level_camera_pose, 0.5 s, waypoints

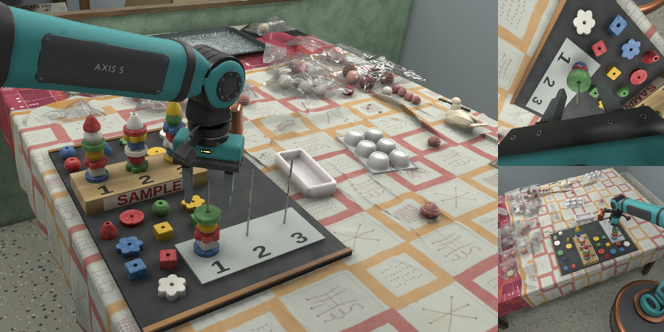R -38 509 725, 1 100 0, -99 0 14, 57. Camera 636, 3 52 85, 100 -7 0
R490627431501600500401500514057

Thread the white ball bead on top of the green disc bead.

R487613481500600500401500514054
